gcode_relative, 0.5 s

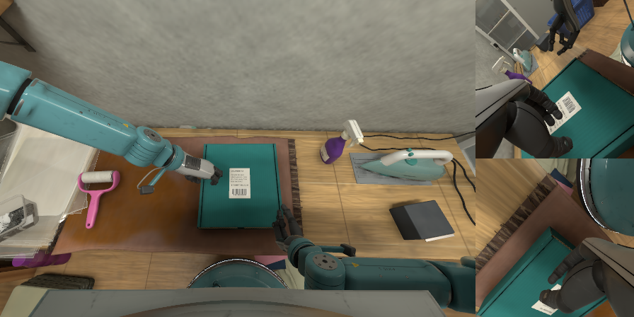R 376 -130 158, 94 7 -34, -35 27 -90, 5, tips 15 33 124, 15 61 125, 6 44 74. L 466 101 170, 0 0 -100, -1 100 0, 30, tips 15 -24 124, 21 -69 126, 4 -70 125. Base. Head 0 65. Camera 285 0 725, 42 0 -91, 0 -100 0

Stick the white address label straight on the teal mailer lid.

M2
